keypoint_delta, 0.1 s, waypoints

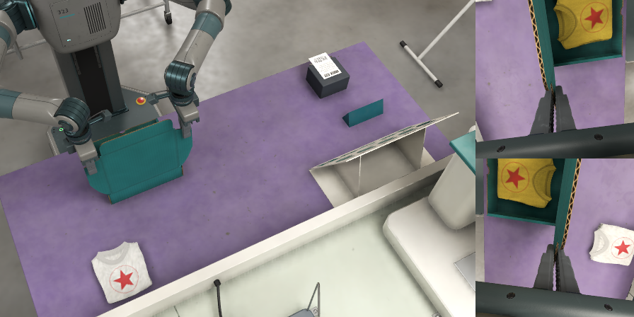R -394 1430 898, 0 100 0, 45 0 -89, 5. L -125 1431 1035, 0 100 0, -45 0 89, 5. Base. Camera 1669, 2 84 55, 100 -2 0

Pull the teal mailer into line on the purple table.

R499508499500500506504500498 L502509501495500501499500493 B500499500
